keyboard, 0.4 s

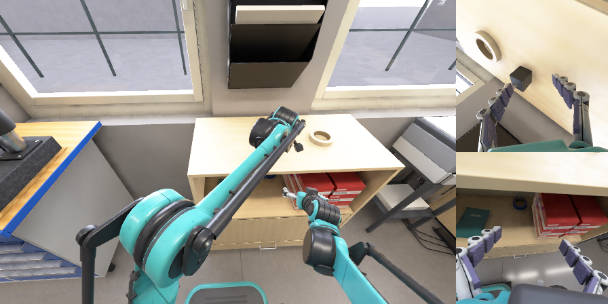R 306 631 416, 16 68 72, 98 0 -21, 116. L 248 480 590, 31 75 58, -67 60 -43, 85. Camera 967, 0 69 73, 100 0 0

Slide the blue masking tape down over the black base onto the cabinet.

R> a44 f45 w36 L> a9 f5 w5 k9 q3 l13
